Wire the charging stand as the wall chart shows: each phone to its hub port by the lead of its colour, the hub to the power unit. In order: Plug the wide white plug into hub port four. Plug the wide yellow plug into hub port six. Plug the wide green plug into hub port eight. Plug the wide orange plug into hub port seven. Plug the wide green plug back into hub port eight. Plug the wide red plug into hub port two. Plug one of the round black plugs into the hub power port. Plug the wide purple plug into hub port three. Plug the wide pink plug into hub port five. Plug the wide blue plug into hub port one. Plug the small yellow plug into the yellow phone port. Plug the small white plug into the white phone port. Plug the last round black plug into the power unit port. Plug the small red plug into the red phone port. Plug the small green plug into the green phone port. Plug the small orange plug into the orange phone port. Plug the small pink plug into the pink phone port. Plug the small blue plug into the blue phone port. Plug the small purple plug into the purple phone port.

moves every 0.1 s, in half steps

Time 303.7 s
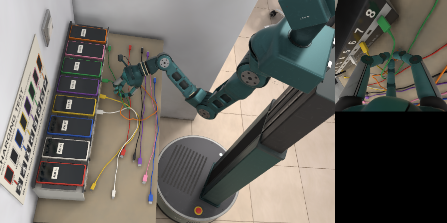C560 R494798432453587484582550527007t500490653i511506653m489506653e588781413

Rt500506499i495497499m506497499
Rt500505499i495497499m506497499
Rt500506500i495497500m506497500
Rm506497499
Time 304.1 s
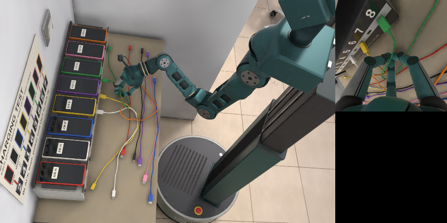C560 R494798432453587484582550527000t500493654i508505654m493504654e588781413

R505498503t500507499i494497499m507496498
R514496504i493496499m507496498
R526496507500496500500t500508496i493496496m508495495
R537498512500488500500t500512494i489493493m513492492
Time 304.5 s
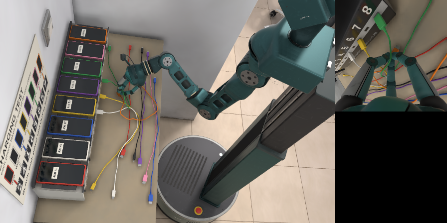C560 R498797433453587483581550529000t500493655i507504655m493504655e589781412

R547502519500480500500t500513493i487492491m515491491
R553506525500476500500
R555508526500474500500
R553510525498474499500
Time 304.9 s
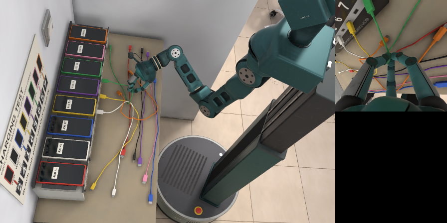C560 R509799438456586475575551543000t500493655i507504654m494504655e591781415

R545514522499478497500
R540516516499482497500
R526508512500488500500
R510504506500494500500
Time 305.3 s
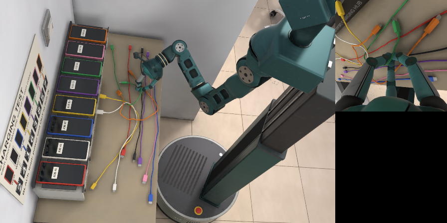C560 R516801441459586470569551551000t500494655i506504654m494504655e591780418

Ri488493493
hold
hold
hold
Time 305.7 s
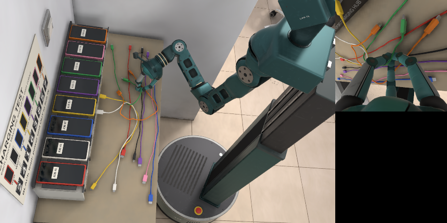C560 R516801441460586470570550551000t500494655i506504654m494504655e591780418

hold
hold
R498500499
R490500501
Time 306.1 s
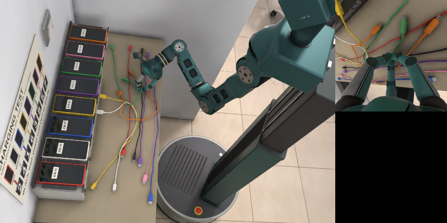C560 R515801441460586470570550551000t500494655i506504654m494504655e591780418

R482502503
R477506502
R476508501
R479510499
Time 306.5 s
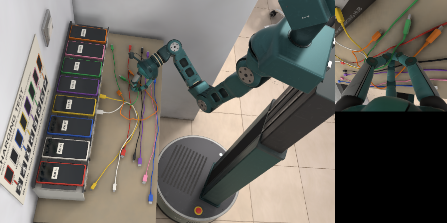C560 R511803441460587470570550551000t500494655i506504654m494504655e588780420

R486510496
R493506496
hold
hold
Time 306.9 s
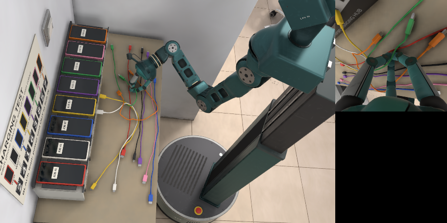C560 R509804441460586470570550551000t500494655i506504654m494504655e588779420

hold
R500498500t500510495i490494494m512493493
R500496500t500500497i499499497m502499496
R500494500t500489498i508505498m492505497
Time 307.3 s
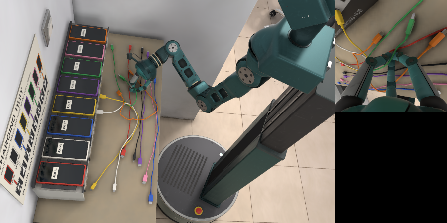C560 R509803441460586470570550551000t500492654i507504653m493504654e588779420

R500494500t500486500i511507499m488507498
R500496500t500488499
R500496500
R500496500
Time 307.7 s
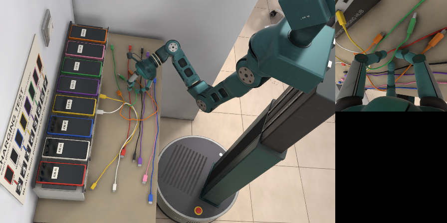C560 R509802441460586470570550551024t500479652i518510653m482510653e587779420

R500494500
R503490502
R507484504
R511476509
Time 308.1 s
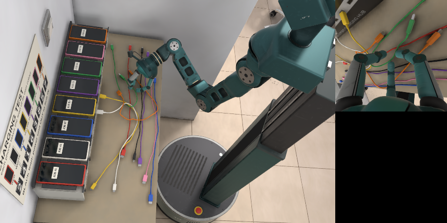C560 R510800441460586470570550551025t500479652i518510653m482511653e587779420

R514468511
R516462513
R516464513
R512478508
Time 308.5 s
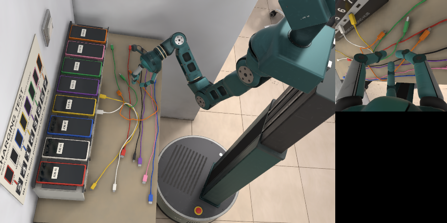C560 R514792444459586470570550551026t500479652i518510653m482511653e587779423

hold
hold
hold
R496502500512494503500t500499500i501501499m499501499
R496502500525488506500
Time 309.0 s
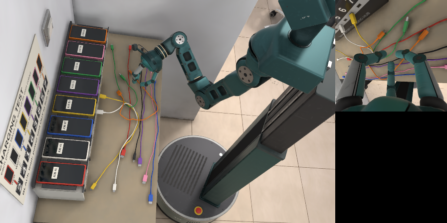C560 R514792444459587472568549554026t500479652i518510653m482511653e587779423

R494502498537482509500i501501500
R492502497546476513500
R491500496551472514500
R489498498551472514500
